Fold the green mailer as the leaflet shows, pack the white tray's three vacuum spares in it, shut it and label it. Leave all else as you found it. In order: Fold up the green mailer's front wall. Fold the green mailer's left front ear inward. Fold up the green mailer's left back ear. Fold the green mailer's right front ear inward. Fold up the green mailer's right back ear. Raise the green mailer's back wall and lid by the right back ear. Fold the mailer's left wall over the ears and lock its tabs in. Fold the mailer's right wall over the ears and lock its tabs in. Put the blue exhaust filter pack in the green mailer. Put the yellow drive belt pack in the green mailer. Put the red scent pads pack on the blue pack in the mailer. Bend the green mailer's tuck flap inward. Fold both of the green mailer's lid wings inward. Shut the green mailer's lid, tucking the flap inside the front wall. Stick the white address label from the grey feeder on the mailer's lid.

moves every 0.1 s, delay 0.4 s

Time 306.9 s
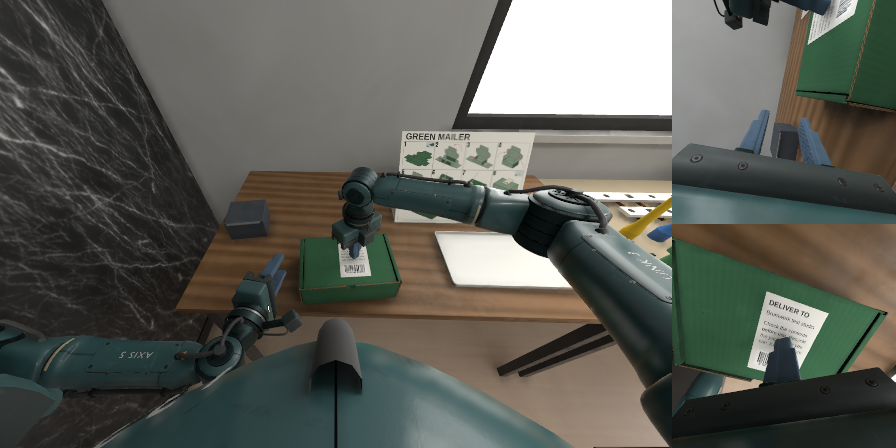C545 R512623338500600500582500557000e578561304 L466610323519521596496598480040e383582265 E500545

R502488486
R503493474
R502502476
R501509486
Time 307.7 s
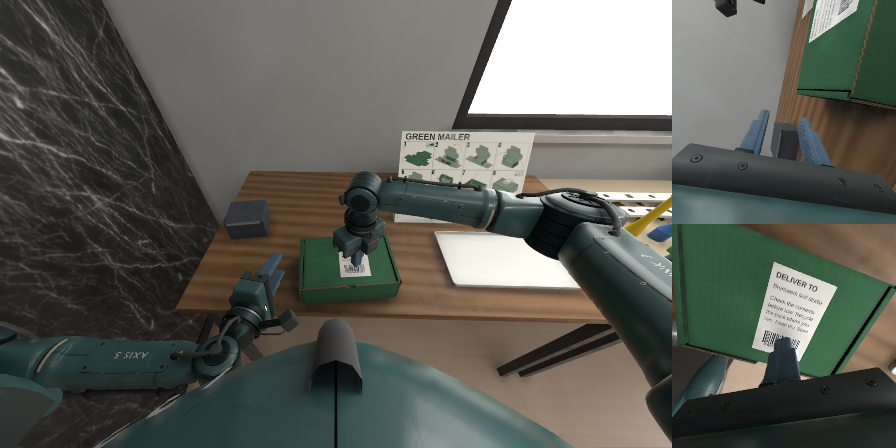C545 R512621330500600500582500557000e582561302 L465610323519521596497598480040e382581265 E500545

hold
R503485500
R508467500500501500516e510481501
R524461503502505501500e525476495
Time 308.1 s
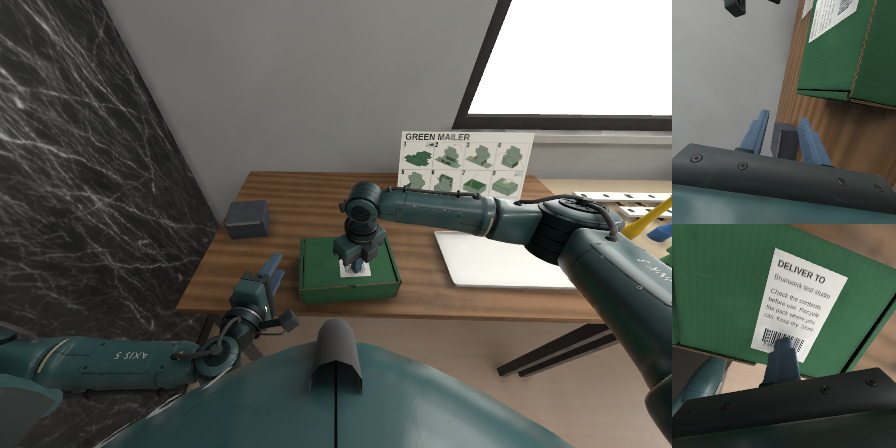C545 R512624328500600501582500557000e582563302 L465610323519520596497598480040e382582265 E500545

R541470503503509501527
R550479504504511502500
R551484504504512502524
R552486504504512502500
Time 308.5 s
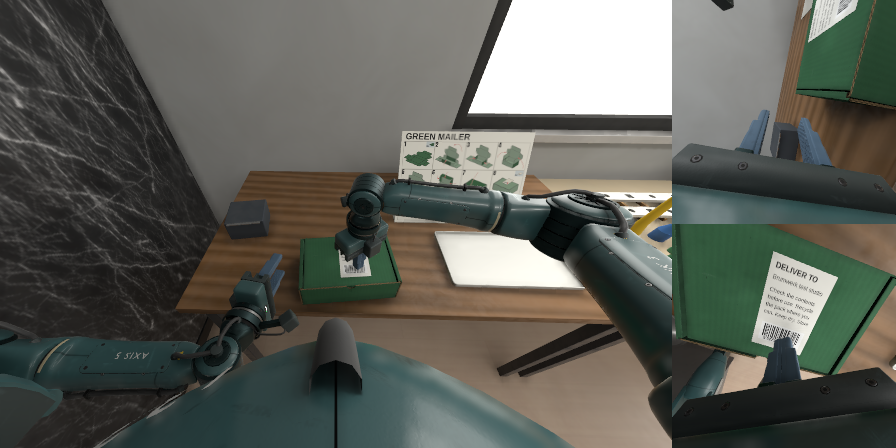C545 R514617328500600501583500556003e584559302 L465610323519521596497598480040e382582264 E500545

R552487504504511502521
R552487504504511501500
R548488503503511501500
R530492502502507501500 L500500500
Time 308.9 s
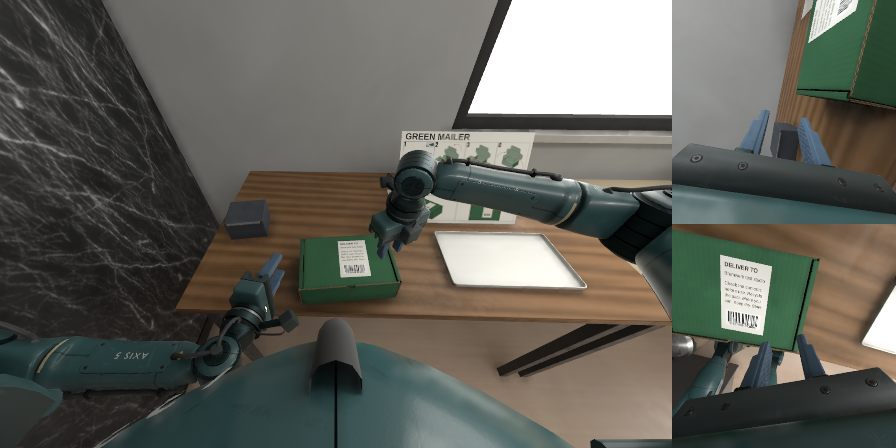C545 R533607329498600507590499543039e602553293 L465610323519521596497598480040e382582265 E500545

R511497501
hold
hold
hold
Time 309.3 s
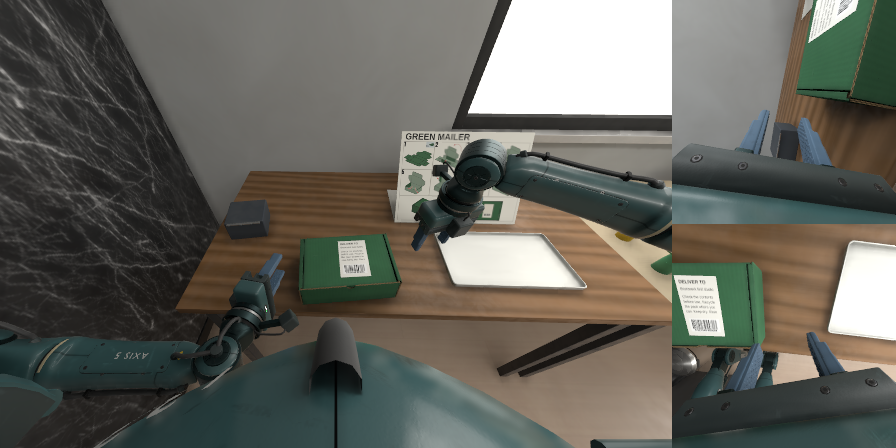C545 R555601331497599513596500527060e617550278 L465610323519521596497598480040e382582265 E500545

hold
hold
hold
hold
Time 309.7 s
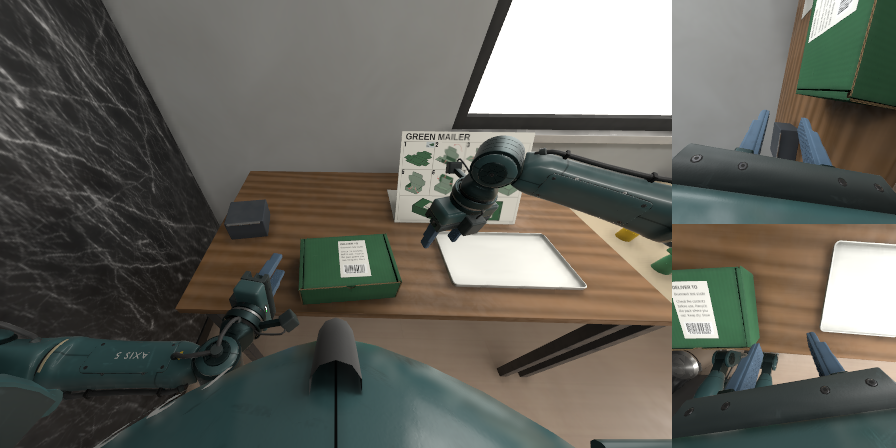C545 R558600331496599514597500526060e618550276 L465610323519521596497598480040e382582265 E500545

hold
hold
hold
hold
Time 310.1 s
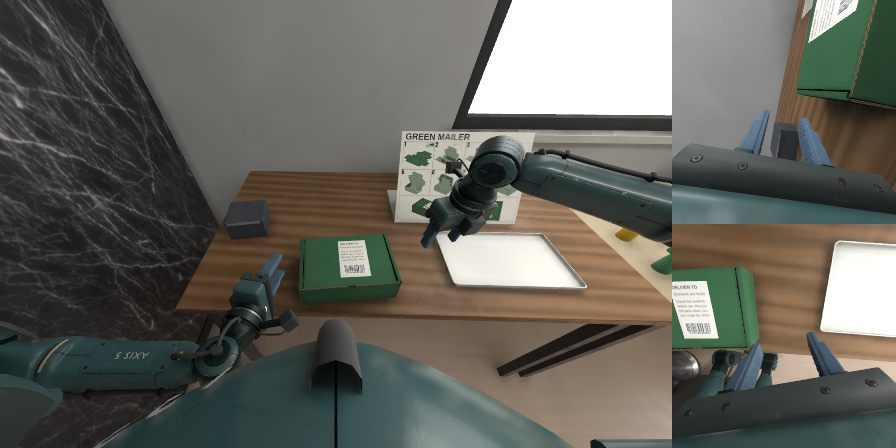C545 R558601331497599514597500526060e618550276 L465610323519521596497598480040e382582265 E500545

hold
hold
hold
hold
